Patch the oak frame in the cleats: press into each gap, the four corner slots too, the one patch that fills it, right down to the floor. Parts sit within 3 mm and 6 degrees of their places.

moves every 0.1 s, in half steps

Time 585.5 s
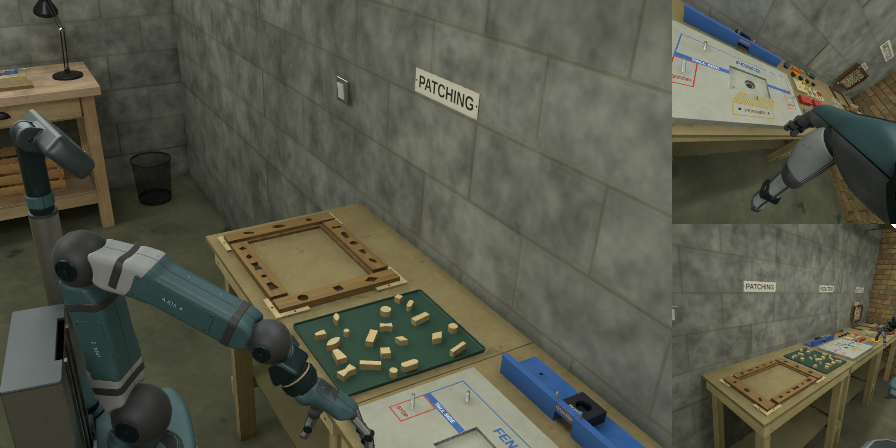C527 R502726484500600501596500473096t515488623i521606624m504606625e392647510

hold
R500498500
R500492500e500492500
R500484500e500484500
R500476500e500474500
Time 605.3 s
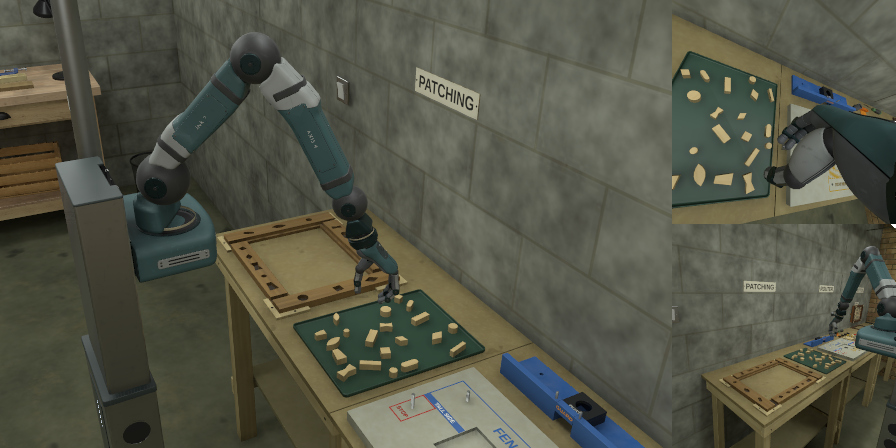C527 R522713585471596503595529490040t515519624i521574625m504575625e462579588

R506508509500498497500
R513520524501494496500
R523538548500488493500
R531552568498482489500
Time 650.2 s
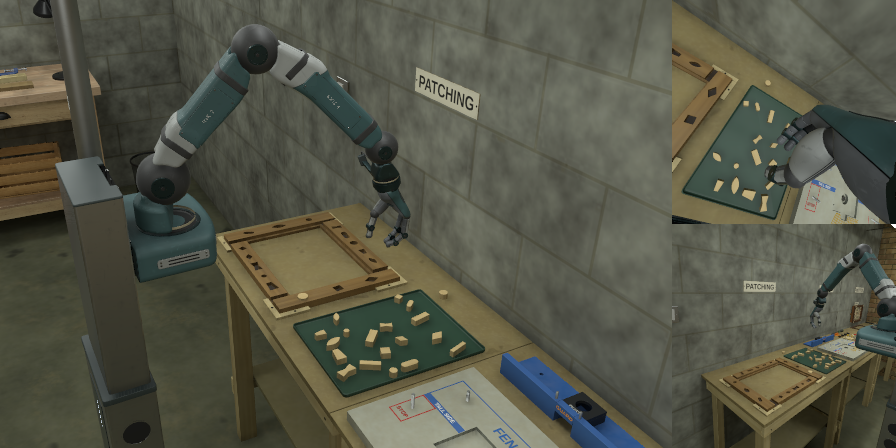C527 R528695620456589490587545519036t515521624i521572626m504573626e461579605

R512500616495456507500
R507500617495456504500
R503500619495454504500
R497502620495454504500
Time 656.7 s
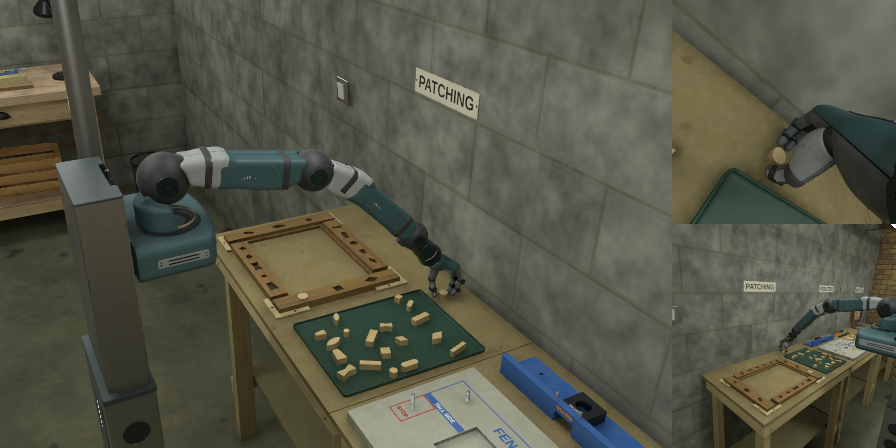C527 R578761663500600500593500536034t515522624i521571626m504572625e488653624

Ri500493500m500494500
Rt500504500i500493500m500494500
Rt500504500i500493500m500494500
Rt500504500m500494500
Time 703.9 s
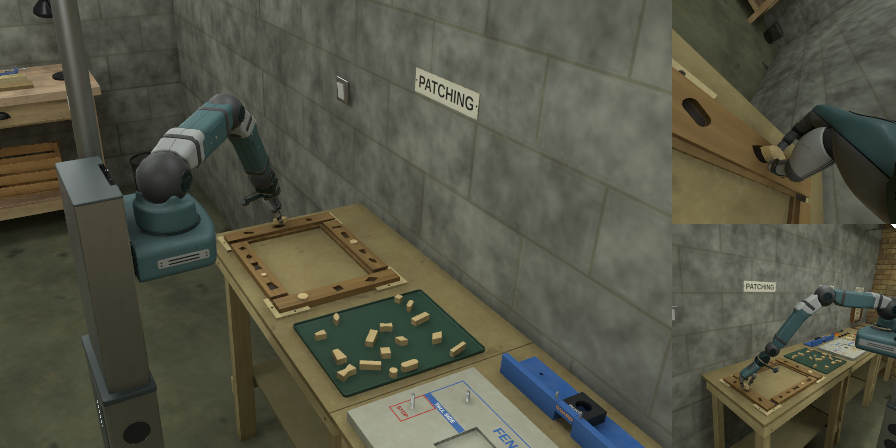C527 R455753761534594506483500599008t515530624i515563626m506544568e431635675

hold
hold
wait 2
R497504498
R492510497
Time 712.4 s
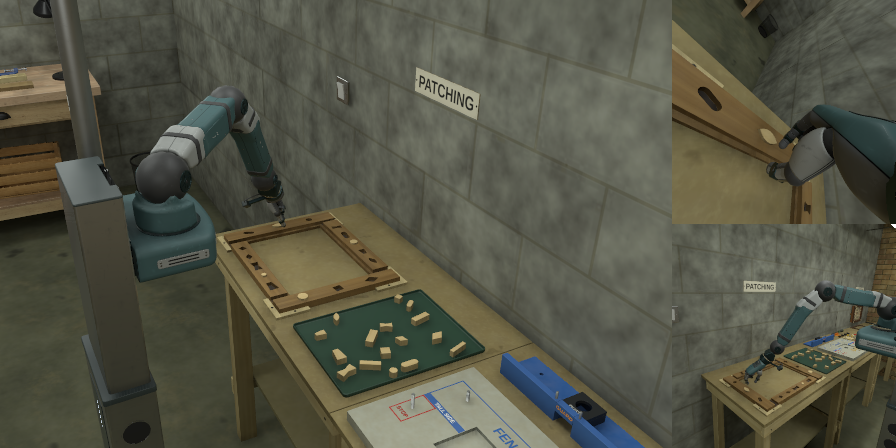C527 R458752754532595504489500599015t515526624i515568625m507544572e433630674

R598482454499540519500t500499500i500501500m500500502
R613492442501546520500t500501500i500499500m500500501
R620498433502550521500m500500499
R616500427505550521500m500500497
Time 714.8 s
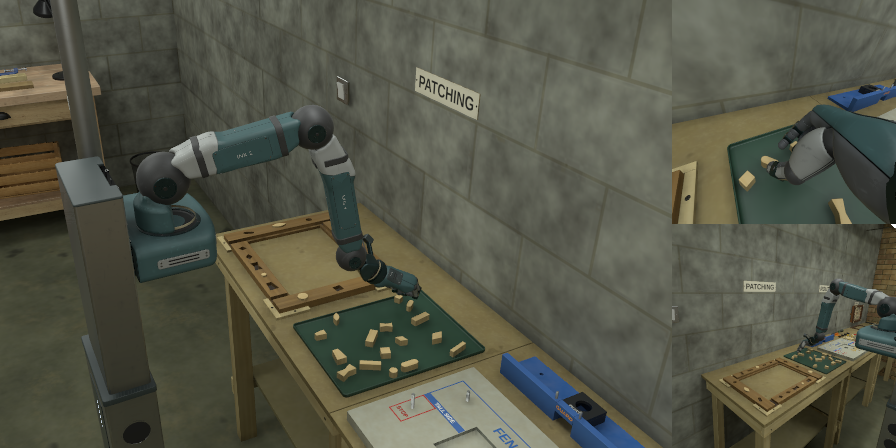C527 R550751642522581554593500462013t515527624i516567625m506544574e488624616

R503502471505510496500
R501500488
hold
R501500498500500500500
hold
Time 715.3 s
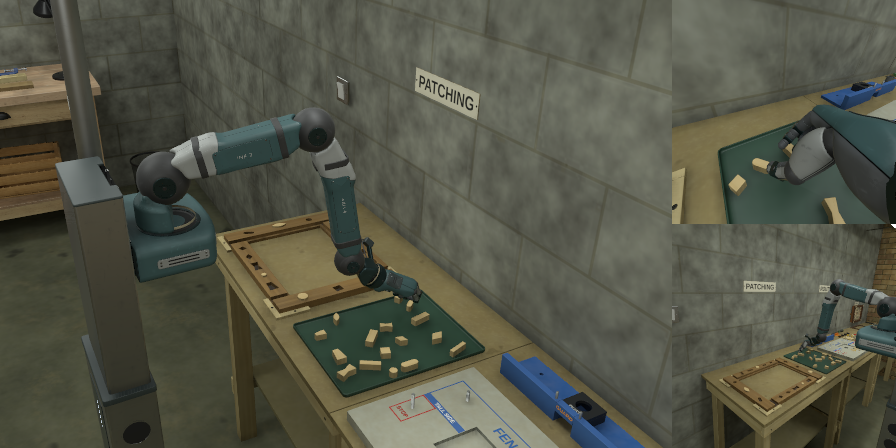C527 R550751639524580555591500459013t515527624i516567625m506544574e489625614

hold
R505500511500498500500
R510502521500496500500
R513510531500494500500
R513520534500494500500
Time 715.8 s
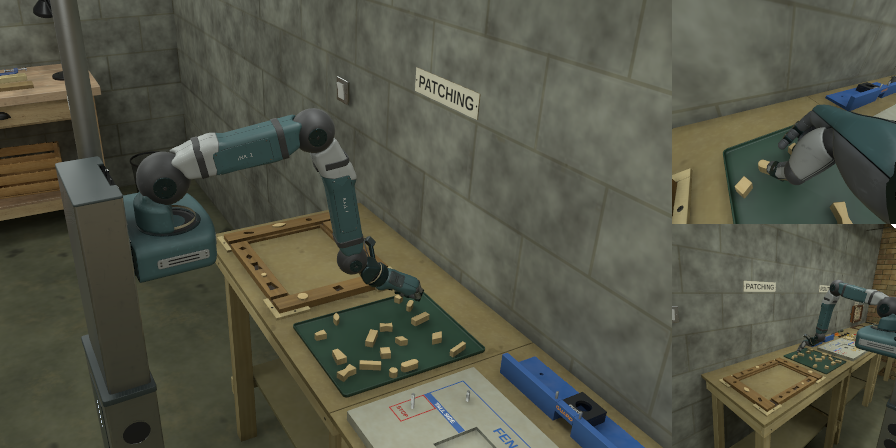C527 R552752643523580555592500461013t515527624i516567625m506544574e489627616

R508532523
R503540509
R500536503
R500524500
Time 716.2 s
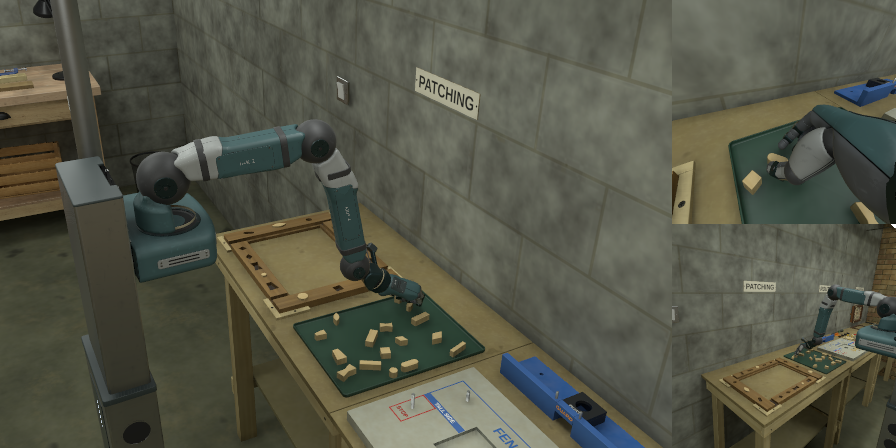C527 R553758646522580555593500463013t515527624i516567625m506544574e490634618

R500512500
hold
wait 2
Rt500504500i500496500
hold
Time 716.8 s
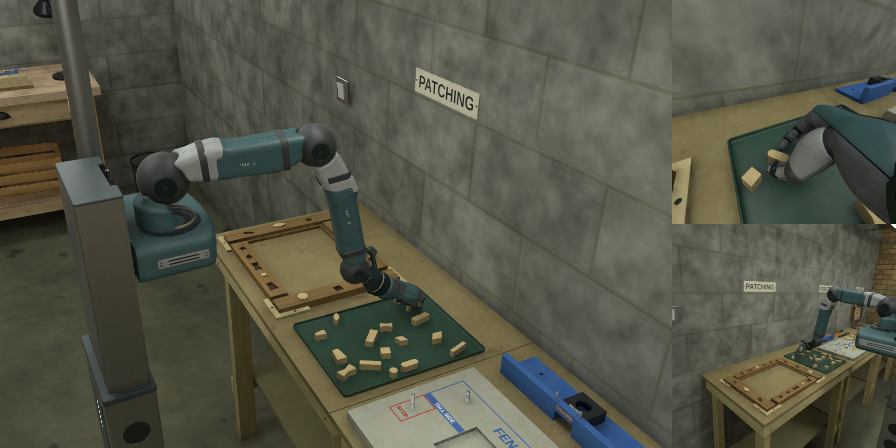C527 R553760646522580556593500463013t515527624i516567625m506544574e490635618

Rt500504500i500496500
Rt500504500i500496500
Ri500496500
Rt500503500i500496500
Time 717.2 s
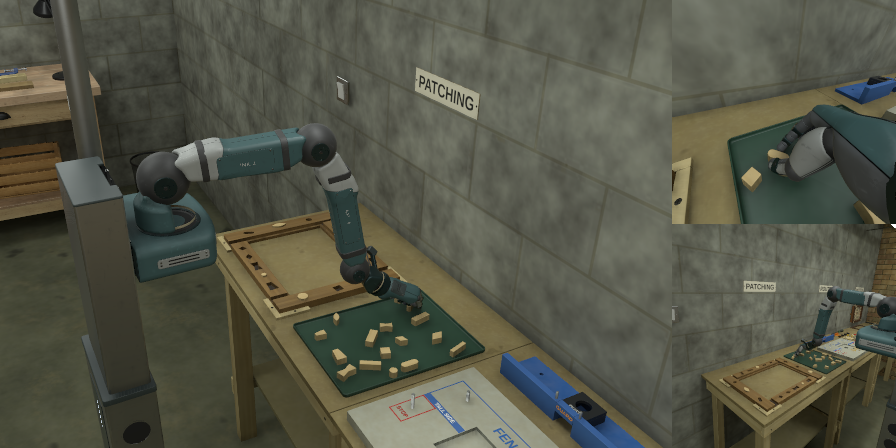C527 R553760646522580556593500463005t515533624i516561625m506544574e490635618

Rt500504500i500495500
Rt500501500i500499500
Rt500503499i500497499m500500498
Rm500500497
Rt500505499i501494499
Ri501495499m500500497
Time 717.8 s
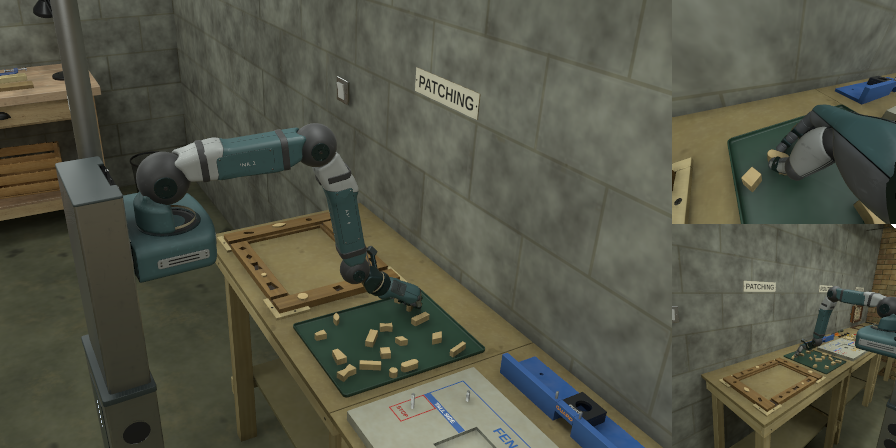C527 R553760646522580556593500463003t515533624i516559626m506544572e490635618

Rt500505499m500500497
hold
hold
hold
R500500500496496502500
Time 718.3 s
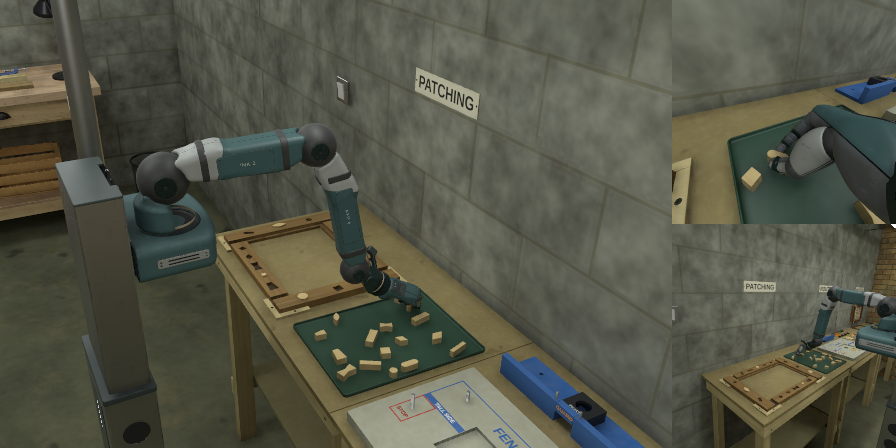C527 R553760646522580555593500463003t515534625i516559626m506544569e490635618

R502500501491494503500
R503500502484488506500
R503498502477482508500
R502498504473476508500
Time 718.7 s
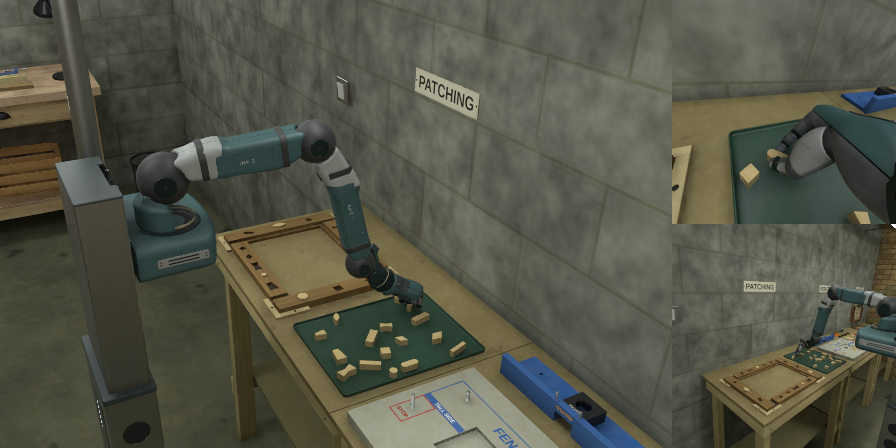C527 R553760646515586548596500471003t515533625i516559626m506544569e490633618

R504498505473474508500
R504498505474474506500
R502498504475474504500
R502498504474472502500
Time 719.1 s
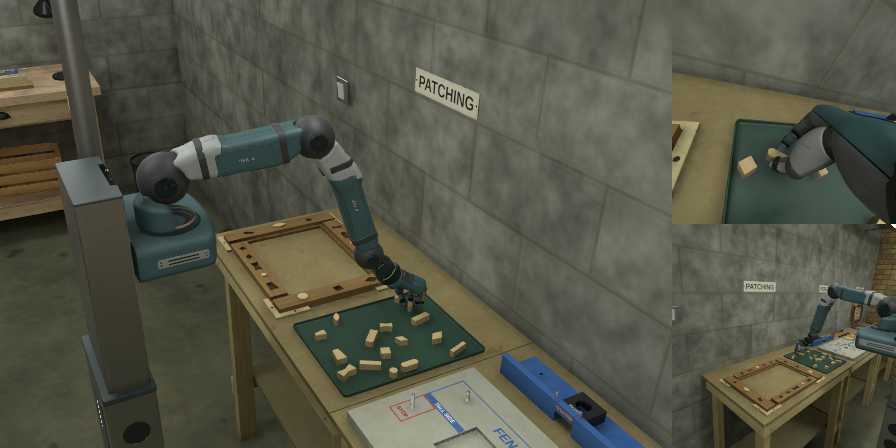C527 R553760646502595531600500492003t515534625i516559626m506544569e489631618

R502500504476472500500
R501500506478472500500
R501500506478472500500
R501500506478472500500
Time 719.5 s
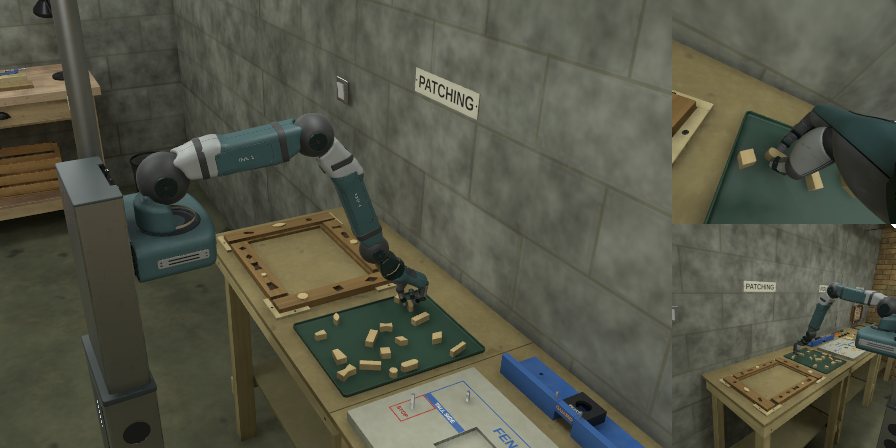C527 R553760647498599515599500512003t515534625i516559626m506544569e489630619

R500500503478470497500
R499500504479470495500
R499500504480470493500
R499500504480472493500
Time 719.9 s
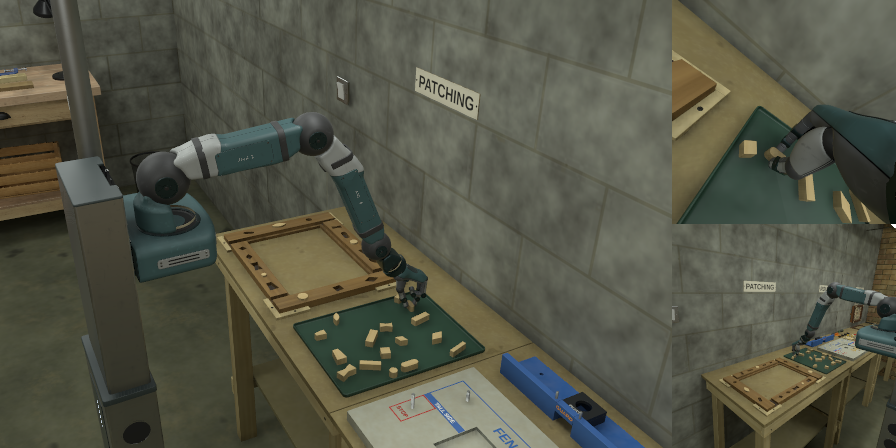C527 R553760647500600500594500533003t515534625i516559626m506544569e488630620

R498500503480472493500
R497500505481470492500
R497502505482470490500
R498502503481470489500
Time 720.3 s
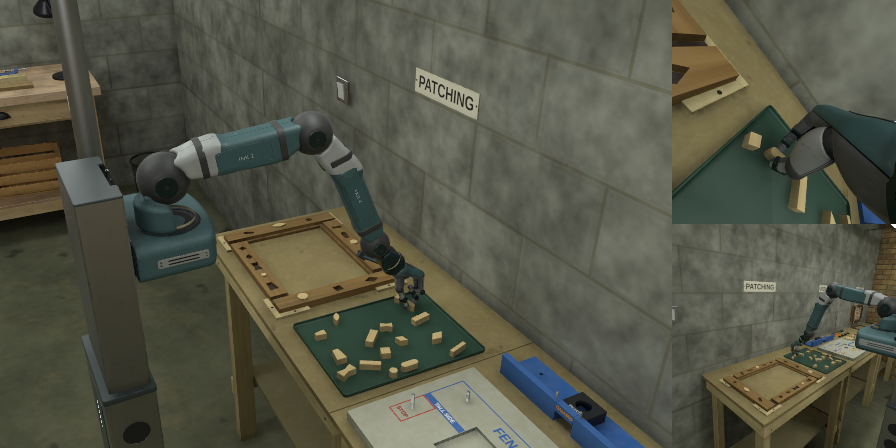C527 R553760647508599487585500552003t515534625i516559626m506544569e488630622

R496502502482472487500
R496502502484474489500
R496502502484476489500
R496502502489482492500
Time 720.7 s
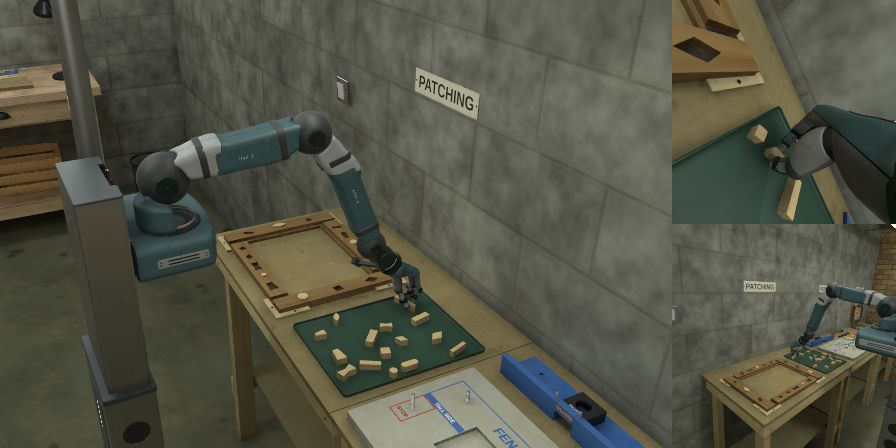C527 R553760647519596478574500567003t515534625i516559626m506544569e487630623

R497500500493488493500
R500492500
R500482500
R500474500
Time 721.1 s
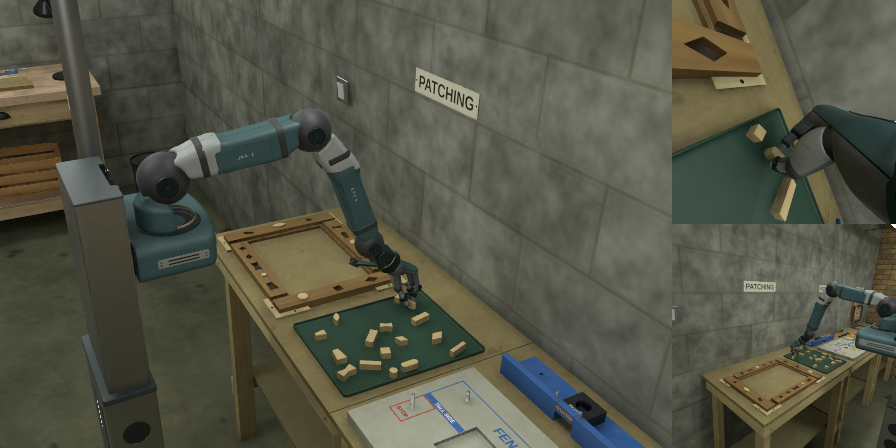C527 R553758647523595477572500569003t515534625i516559626m506544569e487628623

R500472500
R500480500
hold
hold
Rt501505499m500500499
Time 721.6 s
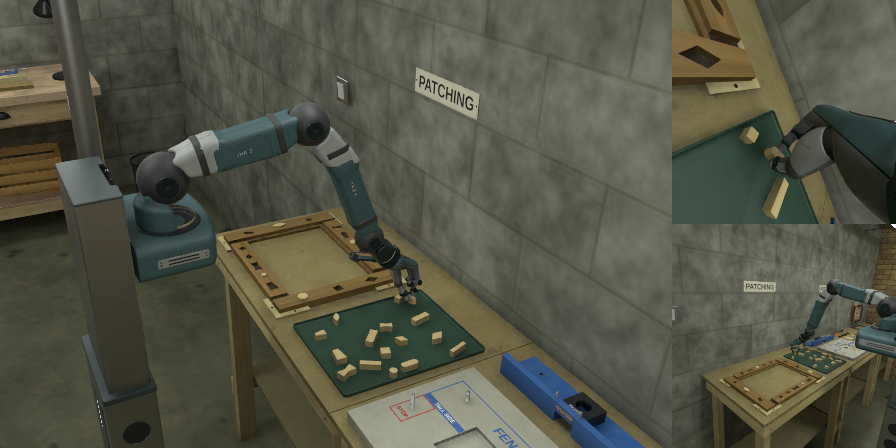C527 R553755647522595477572500569003t515534625i516559626m506544569e486625623

R500498503
R494484515500498500500
R486470537500494500500
R472472568500488503500
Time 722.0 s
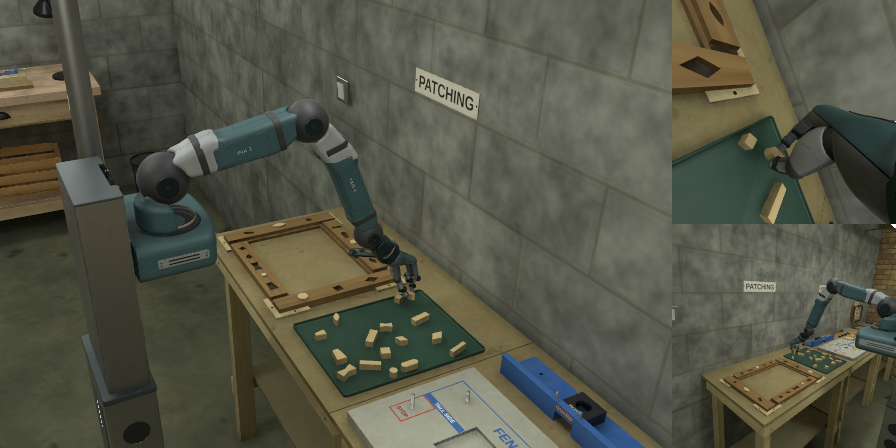C527 R551752650523595478571500571003t515533625i516559626m506544568e485622624

R461482595500484503500
R448494610503482502500
R442498615503480502500
R434498615502480504500
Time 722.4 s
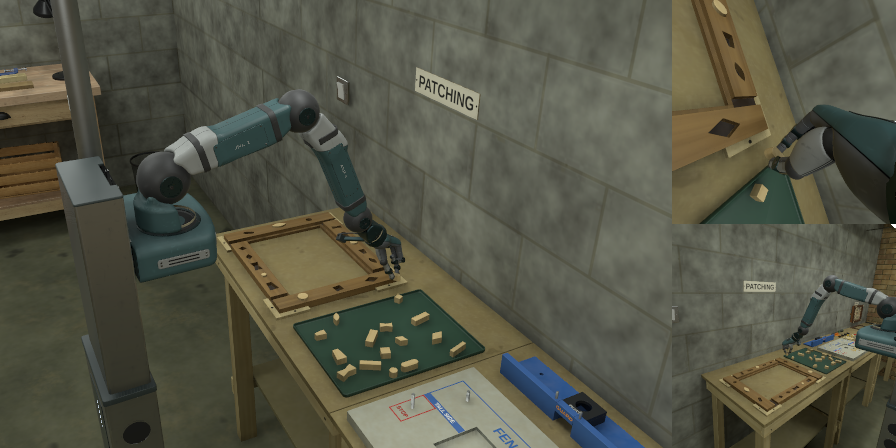C527 R543750668524595481563500578003t515534625i516559626m506544568e479621635

R428498613502480504500
R423500610503480502500
R419500607503480502500
R414500603502478504500
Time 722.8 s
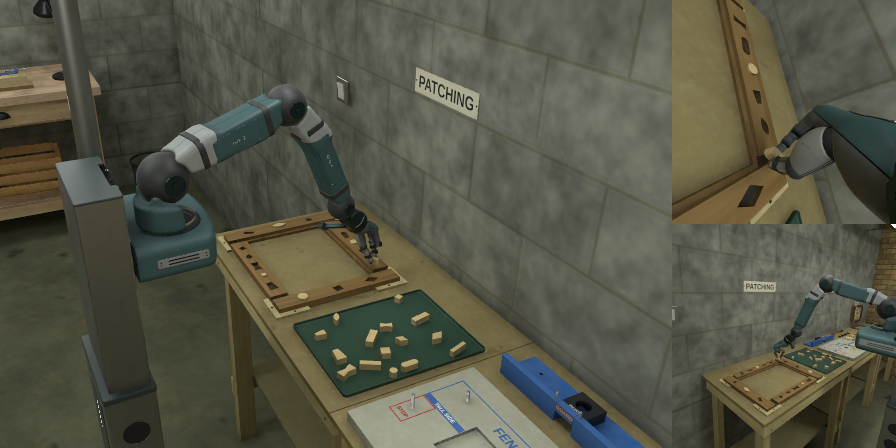C527 R527750693524596486549500587003t515534625i516559626m506544568e471621646

R410500601500478503500
R405500595502480504500
R403500591502480504500
R398500587502480504500
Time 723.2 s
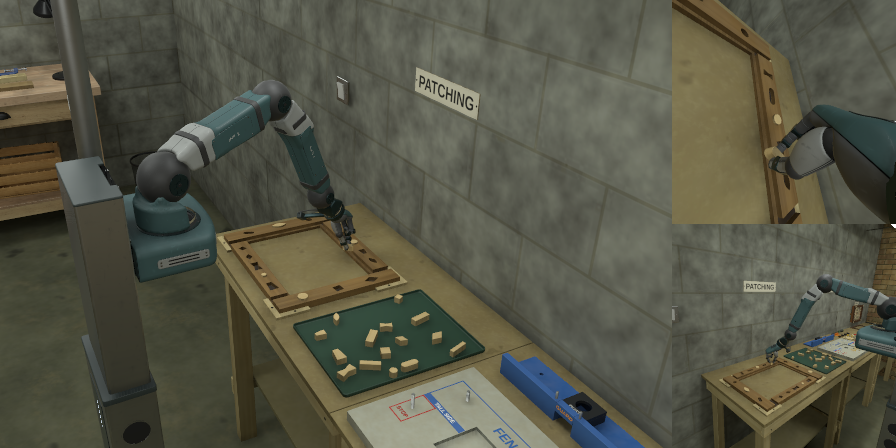C527 R511750710524597490538500593003t515534625i516559626m506544568e461621656

R393500584502480504500
R389500579502480504500
R385500574500480503500
R382500569500478503500
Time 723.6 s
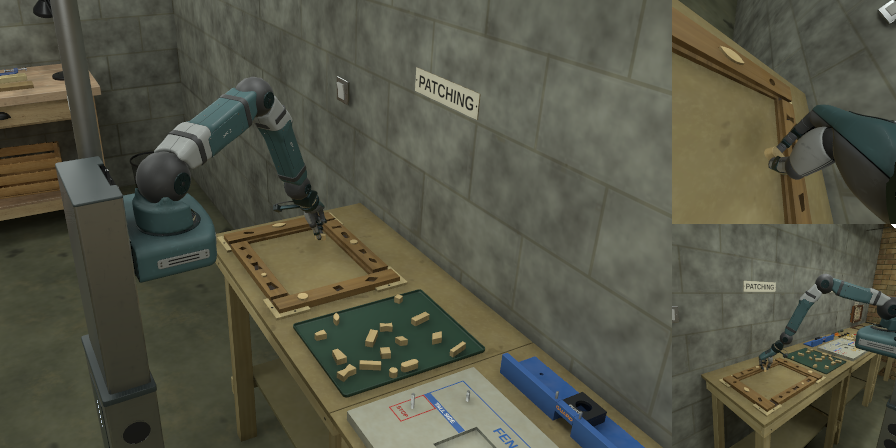C527 R486750729523597495522500598003t515534625i516559626m506544568e450621664

R381500563500480503500
R378500556502480504500
R376498552502480504500
R372498547500480503500
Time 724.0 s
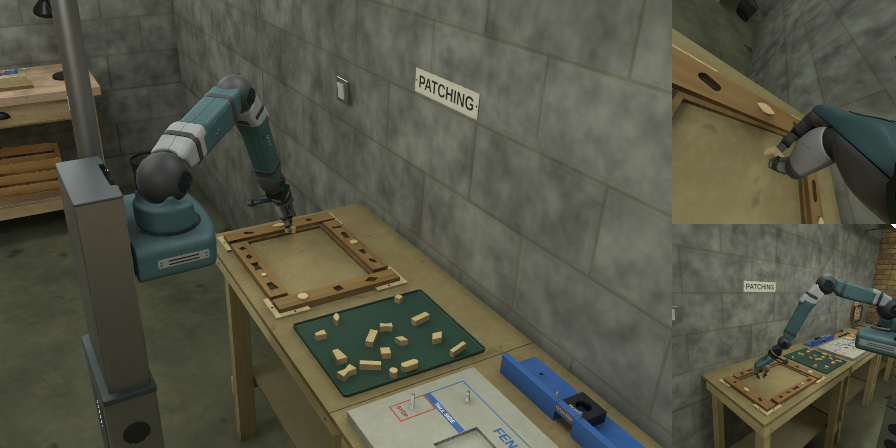C527 R462750741521598498507500600003t515534625i516559626m506544568e437622670

R373500543500480503500
R376500535500482503500
R388502527500484503500
R417506518500488503500
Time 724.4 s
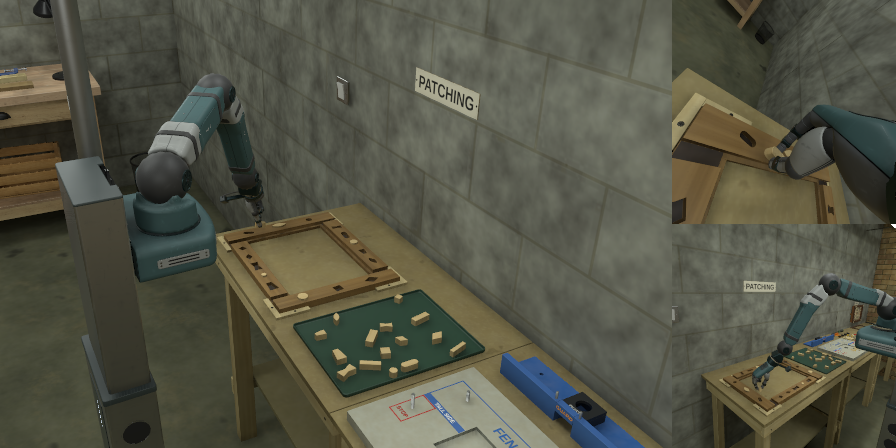C527 R440750748520598501495500600003t515534625i516559626m506544568e424622674

R450514509499492502500
R478516504
R493514500
hold
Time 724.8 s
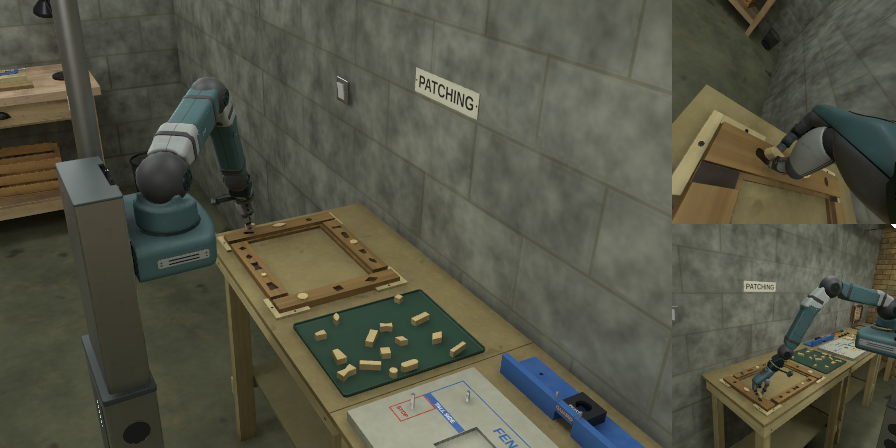C527 R431752749519598501490501600003t515534625i516559626m506544568e421625675

hold
hold
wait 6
R496504499501498498500
R491510499501496498500
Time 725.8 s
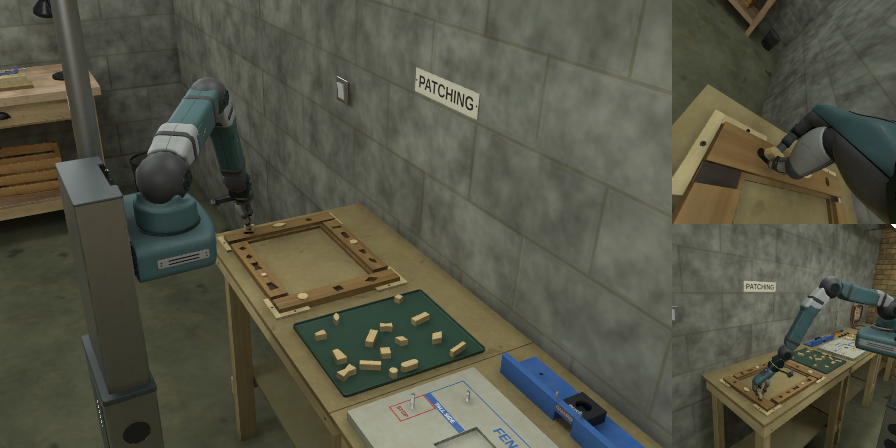C527 R431753749519598502490500599003t515534625i516559626m506544568e421625675

R491512499
R496510499
R500508500
R500506500
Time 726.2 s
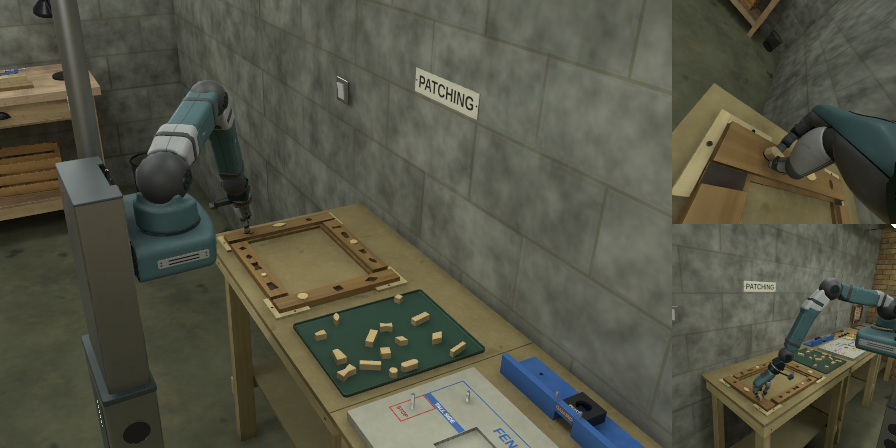C527 R430755749519598502489500599003t515534625i516559626m506544568e420627676

R500504500
R498502499
R501502498
R503500500
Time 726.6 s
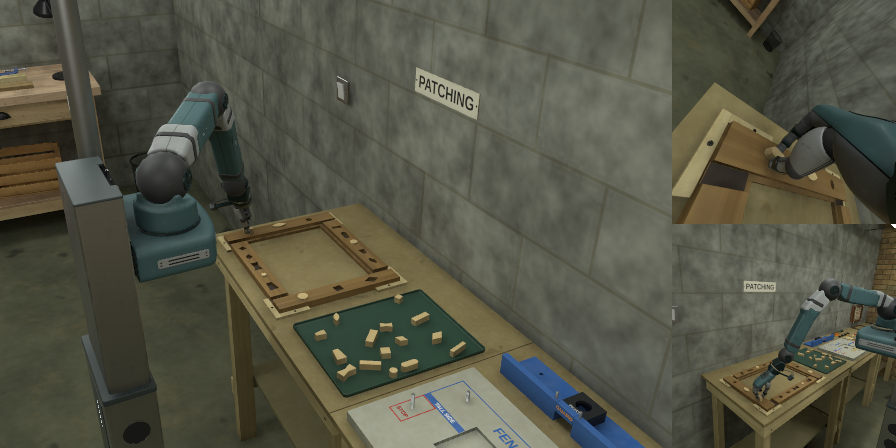C527 R430756749519598502489500599003t515534625i516559626m506544568e420628676

R503502500
hold
hold
R500502500
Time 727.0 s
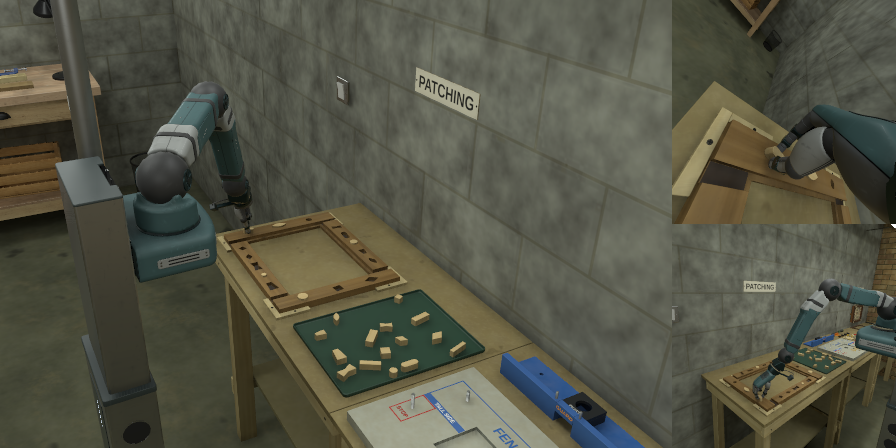C527 R430756749519598502489500599003t515534625i516559626m506544568e421628676

hold
hold
hold
R500498500
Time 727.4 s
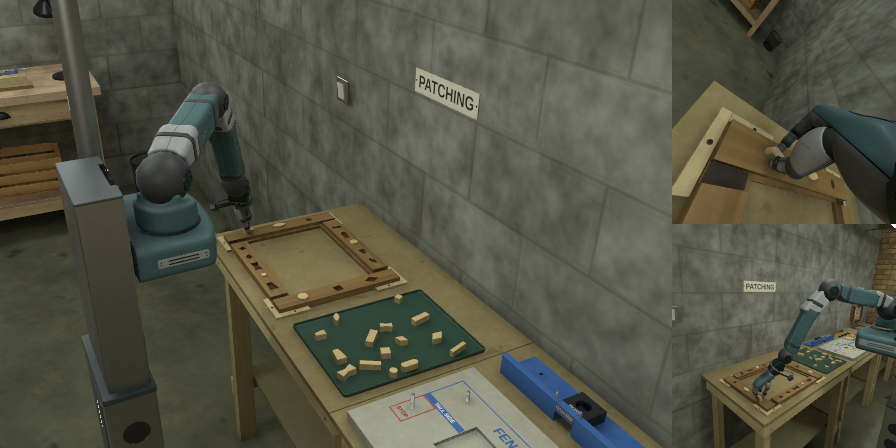C527 R430757749519598502489500599003t515534625i516559626m506544568e421628676

hold
R501498498
R503498500
hold
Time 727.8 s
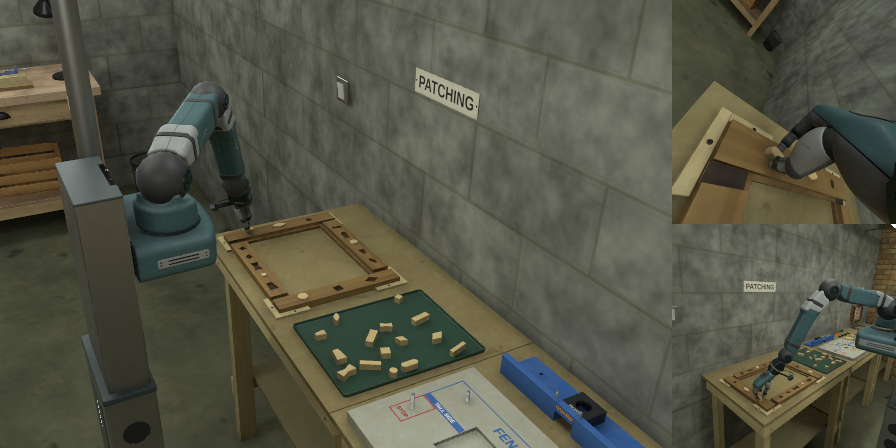C527 R430756749519598502489500599003t515534625i516559626m506544568e421628676

hold
R500502500
R501502498
R501502498
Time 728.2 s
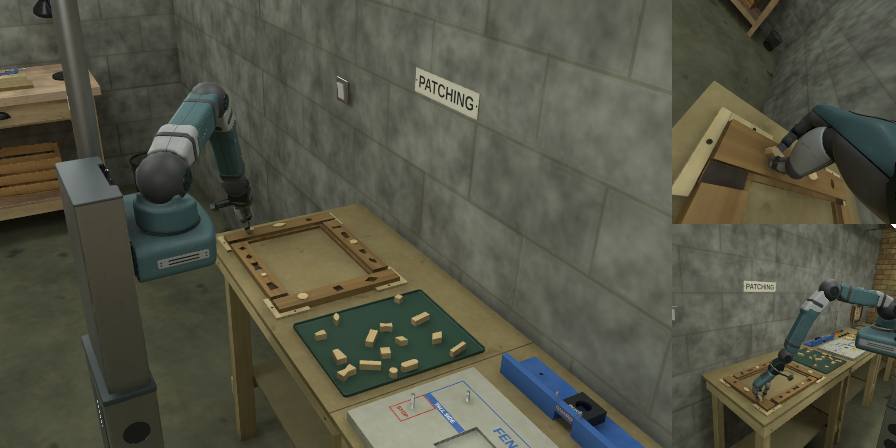C527 R430757749520598502489500599003t516534625i516559626m506544568e421628676

R500502500
hold
R498502499
hold
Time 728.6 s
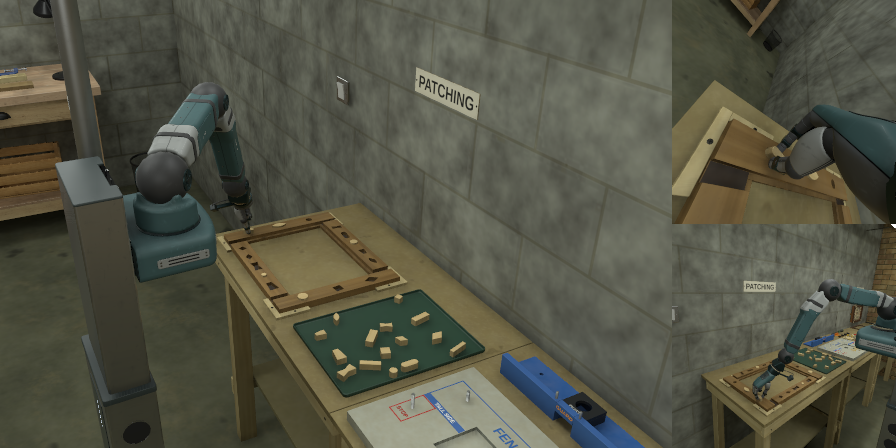C527 R430757749519598502489500599003t516534625i516559626m506544568e421628676

hold
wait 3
Rt501503499i500498499
Rt500499500i500499500
Rt500498500i500502500
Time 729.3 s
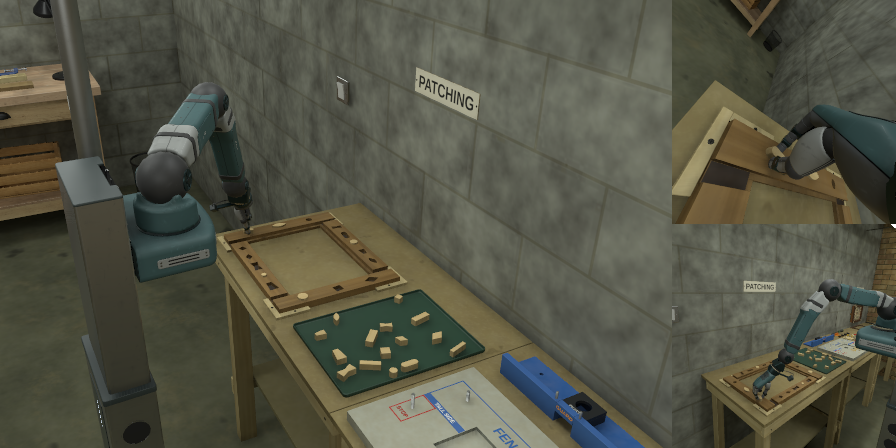C527 R430757749519598502489500599003t516533625i516559626m506544568e421628676

Rt500496500i500504500
Rt500492500i499509500m500500502
Rt500494500i499508500
Ri500505500m500500502
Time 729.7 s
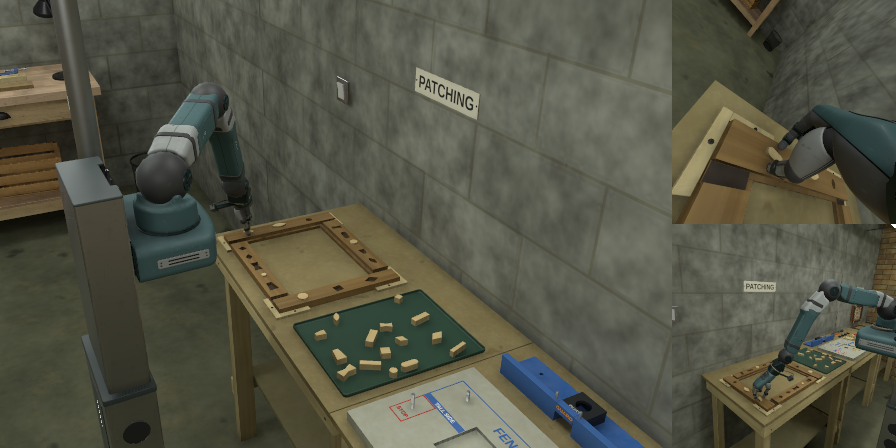C527 R430757749519598502489500599014t515527625i515567626m506544570e421628676

Ri500501500m500500502
Rm500500502
Rm500500502
Rm500500502
Rt500501500m500500502
R500496500
R500492500m500500501
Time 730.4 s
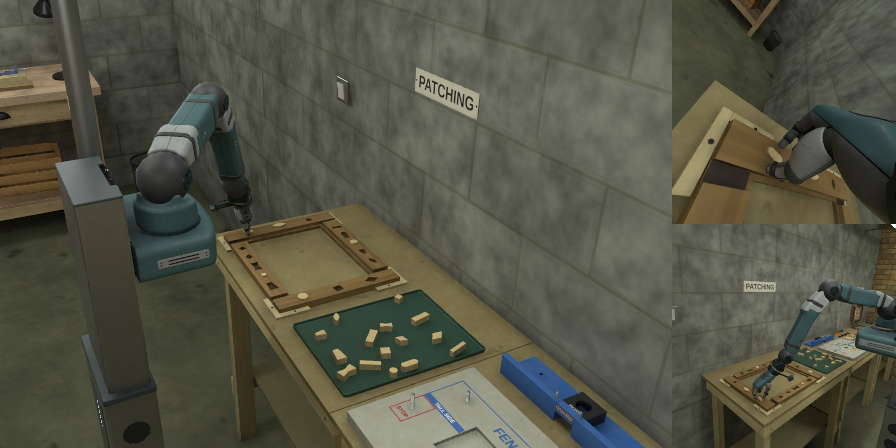C527 R430757749519598502489500599015t515526625i515568626m506544573e421628676

R501486498
R502480494
R501482484
R503490471500502500500
